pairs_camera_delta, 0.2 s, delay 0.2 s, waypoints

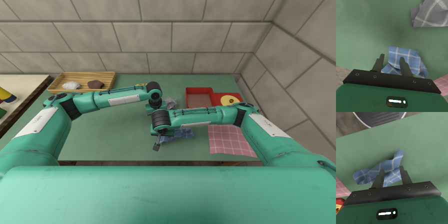R -23 132 620, 2 47 88, -100 -4 4, 44. L -60 45 685, 3 69 72, 96 -21 16, 45. Base. Head 0 54. Camera 660, 0 -58 -81

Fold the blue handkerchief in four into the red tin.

R: position x=-18 y=+11 z=+5 rotation rx=+1.7 ry=+5.4 rz=+8.2 | L: position x=+20 y=+5 z=+4 rotation rx=-0.2 ry=+1.1 rz=+0.7 | base forward=+0 left=-1 turn_left=+0.0
